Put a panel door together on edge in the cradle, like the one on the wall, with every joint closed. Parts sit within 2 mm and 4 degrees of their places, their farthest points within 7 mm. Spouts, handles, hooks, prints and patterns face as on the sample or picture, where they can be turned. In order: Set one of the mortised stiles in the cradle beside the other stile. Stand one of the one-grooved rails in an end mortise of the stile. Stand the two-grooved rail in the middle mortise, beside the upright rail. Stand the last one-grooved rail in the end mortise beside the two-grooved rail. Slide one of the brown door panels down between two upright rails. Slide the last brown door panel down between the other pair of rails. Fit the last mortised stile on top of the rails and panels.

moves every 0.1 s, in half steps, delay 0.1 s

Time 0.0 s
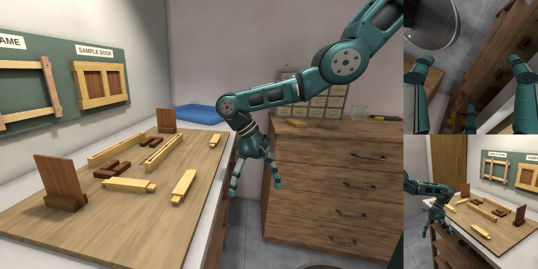C519 R535581375500600500404500528148t500416653i573542653m427542653e576497364

hold
R501502498500496500500t500506500i495497500m505497500
R505504494501490502500t500512500i490494500m510494500
R512506490501482504500t500511500i490494500m510494500
R517508487502476506500t500509500i491495500m509495500
R518508482504470507500t500506500i491495500m509495500
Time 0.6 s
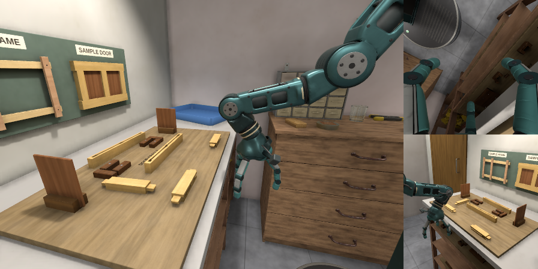C519 R537582373497600500401497516126t500429653i562536653m438536653e581499361

R519506480504464507500t500505500i491495500m509495500
R517504480504462505500t500505500i491495500m509495500
R515502481503462503500t500507500i491495500m509495500
R513498480502464501500t500508500i491495500m509495500
R510496478502464499500t500508500i490494500m510494500
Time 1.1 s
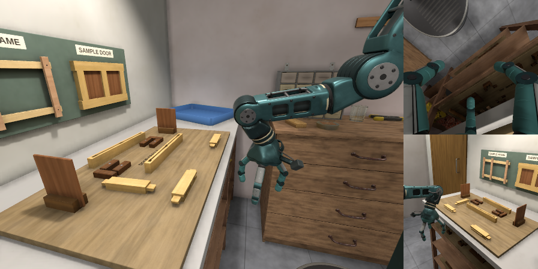C519 R541583369493600502401493485101t500437653i550529653m450529653e589504356

R506494479501462498500t500508500i490494500m510494500
R505492482501462498500t500508500i490494500m510494500
R505492482501462498500t500508500i490494500m510494500
R505490480503464495500t500508500i489494500m511494500
R501488481503464495500t500511500i495497500m505497500
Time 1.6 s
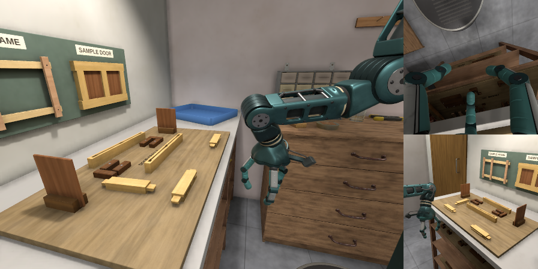C519 R543581363494600501413496452071t500450653i535520653m465520653e594505352

R499488482503462495500t500512500i495497500m505497500
R496490480503462497500t500513500
R496490480503464497500t500504499i493496498m507496498
R495488483501464496500t500510496i484491494m516491494
R493486483501462496500t500504499i497498499m503498499
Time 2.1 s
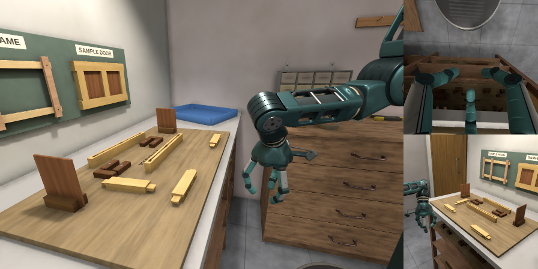C519 R543578358498600503434501424048t500464652i526515652m474515652e596506349

R491486482503462495500t500501501i505503502m495503502
R490488480503464495500t500498502i509505503m491505503
R490488480503464495500
R489488482503462495500
R489488482503462495500
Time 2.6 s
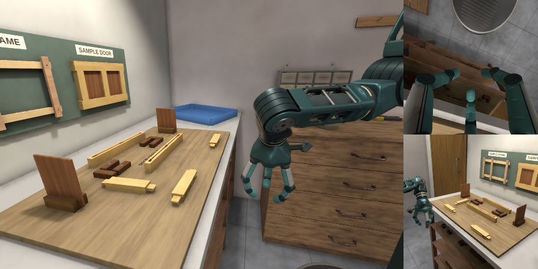C519 R540574353502600505469505405048t500467652i528516652m472516652e597506347

R489488482502464493500
R491488482502464493500
R488488481503464495500
R488488481503464495500
R488486481505462494500
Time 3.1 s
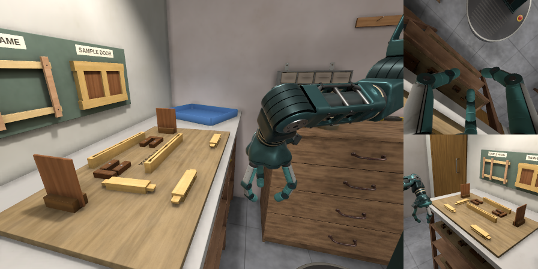C519 R537571348506599509503509400049t500467652i528516652m472516652e597506344

R491486482505462494500
R491488482503464495500
R491488482502464493500
R488488481502462493500
R488488481503462495500
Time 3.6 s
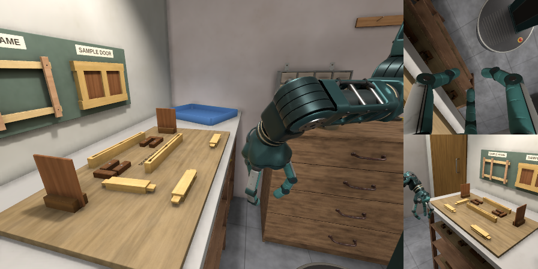C519 R534567343508599515538511408049t500467652i528516652m472516652e597506343

R488488481503464495500
R490488480505464494500
R488486481505464494500
R491488482502464493500
R490488480502462493500
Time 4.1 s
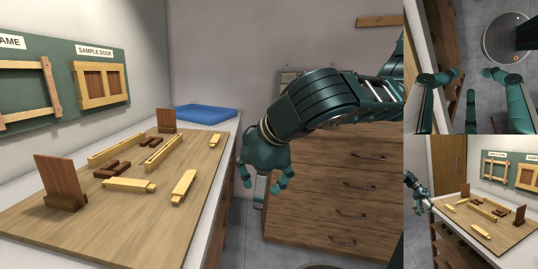C519 R531564338507598521568511427049t500467652i528516652m472516652e598506341

R490488480505462494500
R488488481505464494500
R489488482503464495500
R488486481503464495500
R490488480504464493500
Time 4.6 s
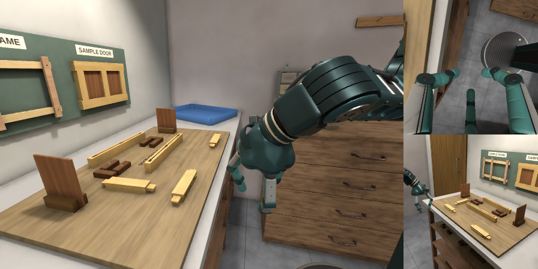C519 R528561333504596526587509452049t500467652i528516652m472516652e599506341

R490488480505462494500
R490488480503462495500
R491488482503464495500
R491488482505464494500
R490488480505464494500
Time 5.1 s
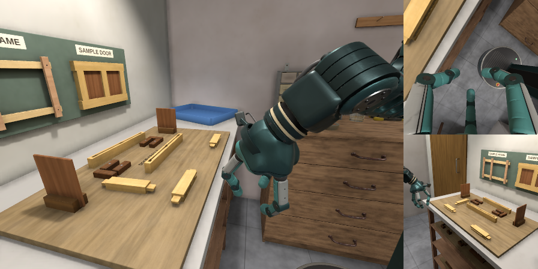C519 R525557328500595531599505485049t500467652i528516652m472516652e600506340

R490490480505466494500
R491490484503468495500
R494492487503474495500
R495494491501482498500
R496496495500490500500
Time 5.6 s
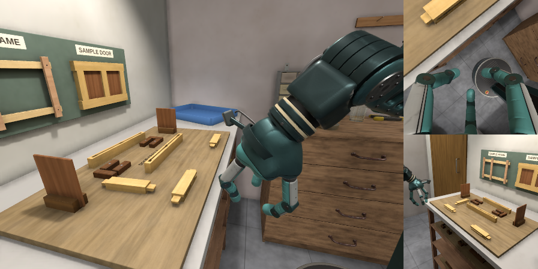C519 R523554323495594534599500515049t500467652i528516652m472516652e600506340

R499500498500496500500
R500500500
hold
hold
B504500497
B513500488
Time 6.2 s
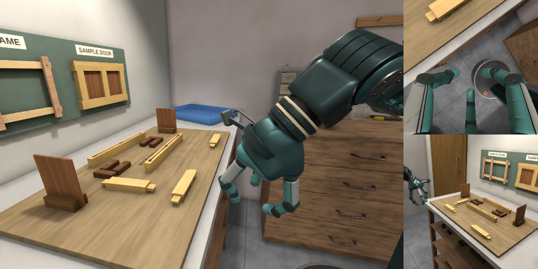C519 R523554323494594534599500517049t500467652i528516652m472516652e599506340

B526499475
R495504504 B538499463
B548498456
R491504505 B556497448
B561497443
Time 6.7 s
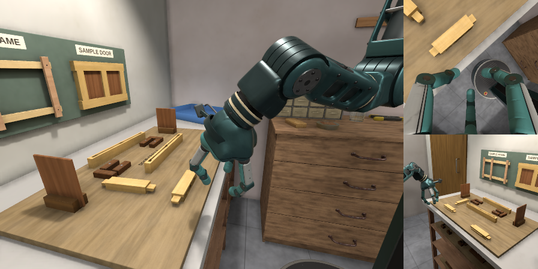C519 R503554343498594534600500505049t500467652i528516652m472516652e579506353

B564497442
B563497443
B559497445
B552497451
R504498499 B544498459
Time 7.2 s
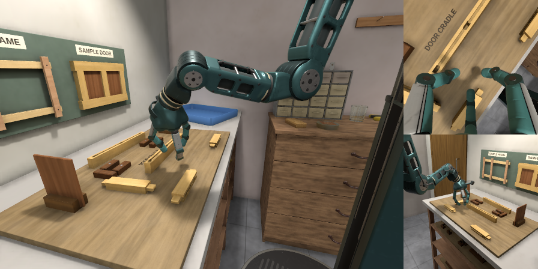C519 R475555386506594534599500483049t500467652i528516652m472516652e552506378

B533499470
B521499482
B509499492
R505496493
hold
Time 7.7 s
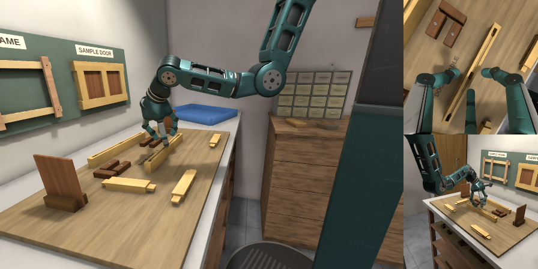C519 R467555404509594533597500475049t500467652i528516652m472516652e545506387

hold
R498502501
hold
hold
hold
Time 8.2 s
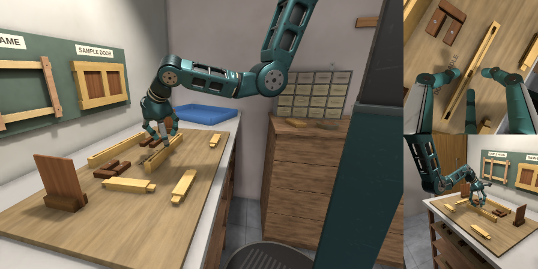C519 R467554403508594533597500476049t500467652i528516652m472516652e545506387

hold
R508510504 B500500500
R514522507
R514534507
R508540504t500503500i498499500m502499500
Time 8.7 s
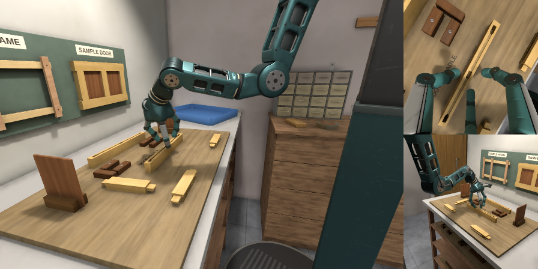C519 R469557403508594533597500476049t500467652i528516652m472516652e546507387

R504538502t500505500i496497500m504497500
R502530499t500505500
R500516500t500505500i496497500m504497500
Rt500501500i499499500m501499500
Rt500504499i494497498m506497498
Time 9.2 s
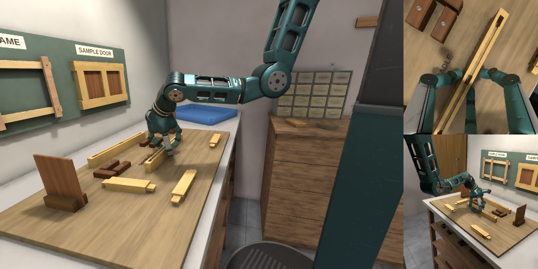C519 R470565404508594533597500476037t500473652i524514652m476514652e547507387

Rt500502500i498499500m502499500
Rt500505500i496498500m504498500
hold
Rt500505500i496498500m504498500
Rt500499500i496498500m499500500
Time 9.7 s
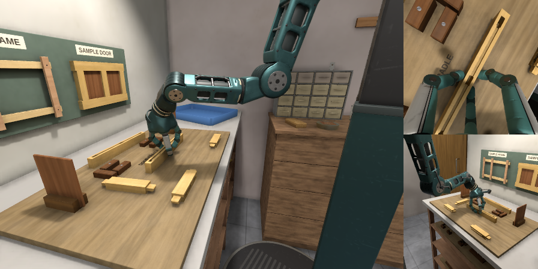C519 R470565404508594533597500476029t500477653i520512653m480512653e547507387

Ri496497500
Ri495497500
Rt500505499i497498499m504498499
Rt500509497i494497496m508495497
Rt500512496i491494494m512493495
hold
Rm508495496
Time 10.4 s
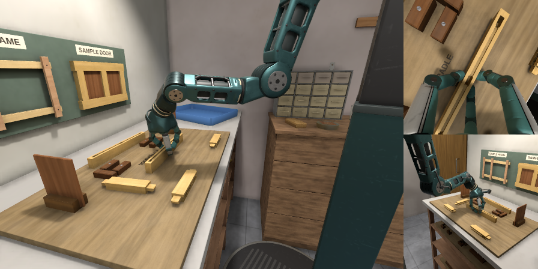C519 R470565404508594533597500476024t500478653i516509652m483510651e548507387

Rt500510496
Ri492494496
hold
R500496500i493494496m507495497
R500484500i493494496m507495497
R499466498i493494496m507495497
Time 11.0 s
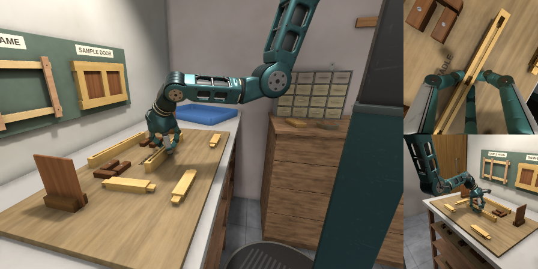C519 R470564404508594533597500476024t500478653i516509652m483510651e548507387

R496440498i493494496m507494496
R486424499i493494496m507494496
R455434496501500502500i493493497m507494497
R422454495501500504500i494493497m506494497
R401476492501502504500i494493497m506494497
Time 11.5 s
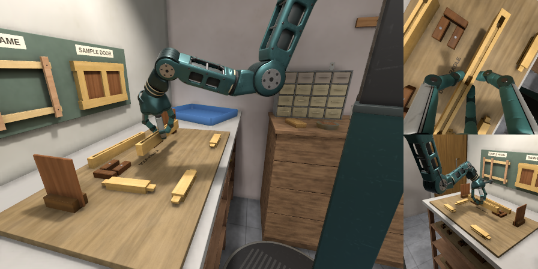C519 R461548403507594534597502476024t500478653i516509652m483510651e538504386

R399496492501502504500i494493496m506494496
R417524492501500504500i494493496m506494496
R445546494501500504500i494492496m506493497
R473550496i494492496m506494497
R492538499i494492496m506494497
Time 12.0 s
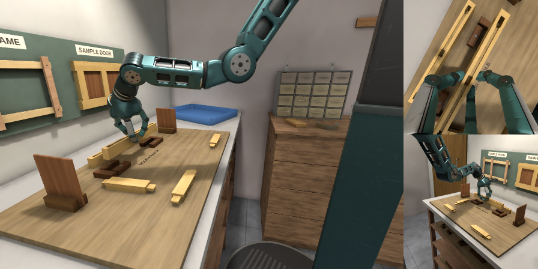C519 R442554401505594535597504475023t500478653i516509652m483510651e522497384

R500522500i495492497m506493497
Ri495492497m505493497
Ri495492497m505493497
Ri495492496m505493497
R502500499500500503500i495492496m505493497
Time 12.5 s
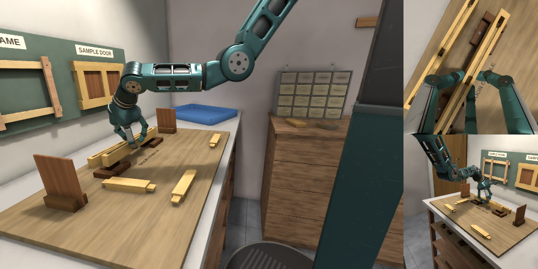C519 R441558401504594534597505475024t500478653i516509652m483510651e521496384

R504504502503498510500i495492496m505493497
R507508505507498515500i495492497m505493497
R507512502507498515500i495492497m505493497
R504514499503500513500i496492497m505493497
R502510496i495492497m505493497
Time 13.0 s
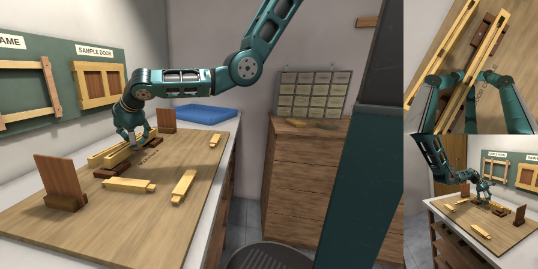C519 R442560402494592538596517476024t500478653i516509652m483510651e527499384

R498504494i496492497m504493497
R499504496498500501500i496492497m504493497
R502504499i496492497m504493497
R503504500496500498500i495492496m504493497
R503502500496500495500i496492496m504493497
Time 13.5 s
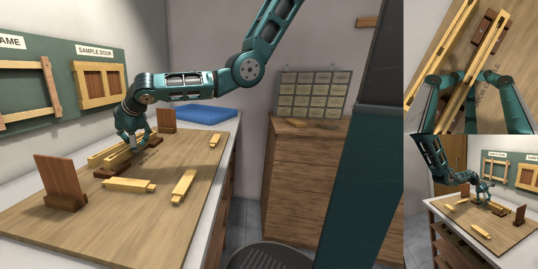C519 R442562401493593537596517476024t500478653i516509652m483510651e528500384

R498504501495500488500i496492496m504493497
R496510501496500483500i496492497m504493497
R496514501497500484500i496492497m503493497
R498514501497500490500i496492497m503493497
R498510501i496492497m503492497
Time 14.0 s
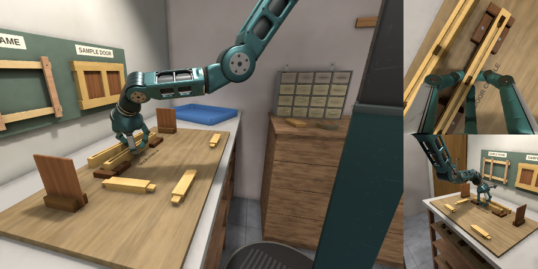C519 R442564401504594533597505475024t500478653i516509651m483510651e521496384

R500506500t500511495i496492497m503492497
Ri496492497m503492497
Ri496492498m503492498
R500500500i496492498m503492498
Ri496492498m503492498
Rt500508497i497494498m503495498
Rt500503499i499498499m501498499
Rt500499500i501500500m499500500
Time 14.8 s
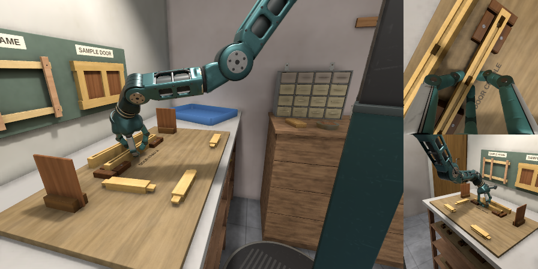C519 R442565401504594533597505475025t500476653i517510652m483510651e520495384

Rt500499500i501501500m499501500
Rt500499500i502501500m498501500
Rt500498500i503501500m497501500
Rt500495499i507504500m494504500
Rt500493499i509505500m492505500
Rt500495500m494504501
Rt500498500
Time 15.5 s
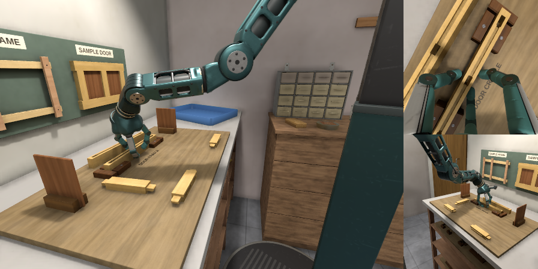C519 R442565401504594533597505475041t500470652i524514652m476514651e520495384

hold
hold
R500484500
R500464500t500497500i503502500m496502500
R503442497t500494500i505503500m494503500
R511430491499500498500
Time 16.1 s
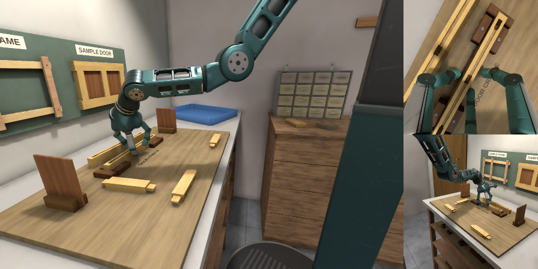C519 R441562402504594533597505475046t500468652i527516652m473515652e521496385

R533442464494500500500
R556466439490500501500
R569486426487500500500
R572500421486500502500
R572508424486502502500
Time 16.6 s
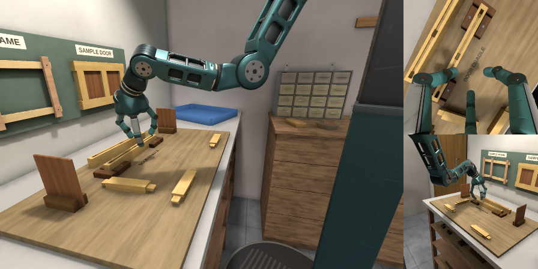C519 R454549388502597525597504475057t500463652i532518652m468518652e536503382

R572512424484502500500
R572514424484500500500
R573514425484500500500
R573514425484500500500
R571514426484500500500
